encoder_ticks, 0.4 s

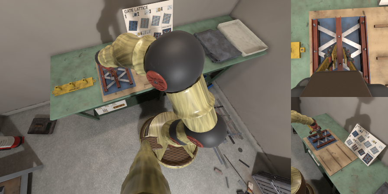R joints -46 3 33 94 -24 31 49, 505 410 71, 40 11 -91, 27 -96 0, 22. Torso joints 26. Base. Camera 31 192 710, 36 -2 -93, -6 -100 0
1525,2081,2423,3112,1781,2402,2603,22,26,0,0,2048

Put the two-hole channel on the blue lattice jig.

1525,2084,2428,3112,1776,2395,2609,50,26,0,0,2048
